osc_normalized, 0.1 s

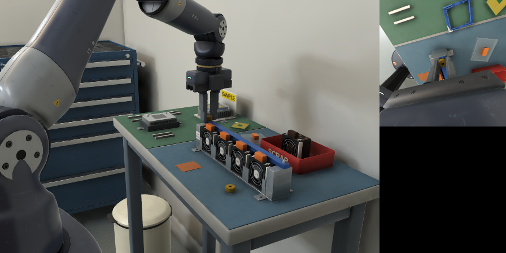R 619 115 86, 0 -1 -100, 96 -27 0, 18. Base. Camera -90 -528 382, 67 67 -32, 71 -71 0

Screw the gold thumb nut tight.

[0.000, 0.000, 0.000, -0.008, -0.012, -0.295, 0.85, 0.000, 0.000, 0.000]
